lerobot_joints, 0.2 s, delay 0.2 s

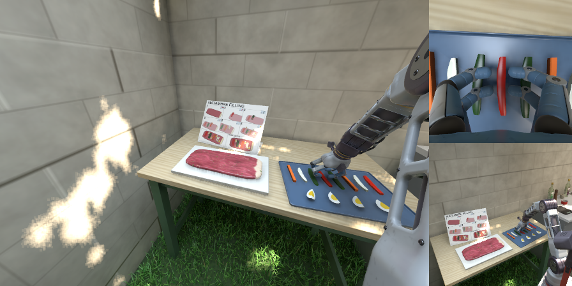R joints 37 31 101 19 29 50, 851 -349 20, 36 -7 -93, -20 -98 -1, 25, tips 18 -21 131, 18 20 130, -18 20 130, -18 -20 130. Torso joints 309. Base. Camera 333 186 460, 89 -4 -46, -4 -100 0
{"j1.pos": 36.6, "j2.pos": 31.5, "j3.pos": 101.4, "j4.pos": 19.5, "j5.pos": 29.0, "j6.pos": 49.6, "grip.pos": 20, "thumb_x.pos": 18.4, "thumb_y.pos": -20.7, "thumb_z.pos": 130.6, "index_x.pos": 18.4, "index_y.pos": 20.4, "index_z.pos": 130.4, "middle_x.pos": -18.4, "middle_y.pos": 20.4, "middle_z.pos": 130.4, "ring_x.pos": -18.4, "ring_y.pos": -20.4, "ring_z.pos": 130.4, "t1.pos": 308.7, "forward.pos": 0.0, "left.pos": 0.0, "turn_left.pos": 0.0}

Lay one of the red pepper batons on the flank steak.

{"j1.pos": 36.6, "j2.pos": 31.8, "j3.pos": 101.5, "j4.pos": 19.7, "j5.pos": 28.6, "j6.pos": 49.3, "grip.pos": 20, "thumb_x.pos": 18.4, "thumb_y.pos": -20.4, "thumb_z.pos": 130.3, "index_x.pos": 18.4, "index_y.pos": 21.0, "index_z.pos": 130.8, "middle_x.pos": -18.4, "middle_y.pos": 20.9, "middle_z.pos": 130.8, "ring_x.pos": -18.4, "ring_y.pos": -20.9, "ring_z.pos": 130.8, "t1.pos": 308.7, "forward.pos": 0.0, "left.pos": 0.0, "turn_left.pos": 0.0}
